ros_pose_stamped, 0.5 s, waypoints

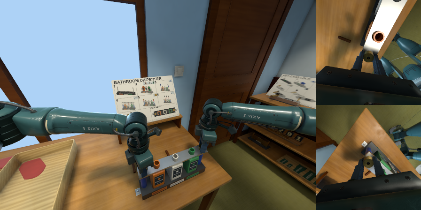R 444 -251 147, 1 -1 -100, -95 30 -1, 27. L 368 24 147, 0 -1 -100, -91 -42 1, 27. Base. Camera 120 -10 545, 88 -9 -46, -11 -99 0
right_pose: {position: {x: 0.4435, y: -0.2515, z: 0.1473}, orientation: {x: -0.593, y: 0.805, z: -0.005, w: 0.001}}
right_gripper: {position: 0.0275}
left_pose: {position: {x: 0.3682, y: 0.0242, z: 0.1471}, orientation: {x: 0.844, y: -0.537, z: 0.001, w: 0.003}}
left_gripper: {position: 0.0275}
base: {forward: 0.0000, left: 0.0000, turn_left: 0.000}

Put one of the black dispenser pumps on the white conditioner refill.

right_pose: {position: {x: 0.4433, y: -0.2516, z: 0.1473}, orientation: {x: -0.593, y: 0.805, z: -0.005, w: 0.001}}
right_gripper: {position: 0.0395}
left_pose: {position: {x: 0.3681, y: 0.0242, z: 0.1471}, orientation: {x: 0.844, y: -0.536, z: 0.001, w: 0.004}}
left_gripper: {position: 0.0395}
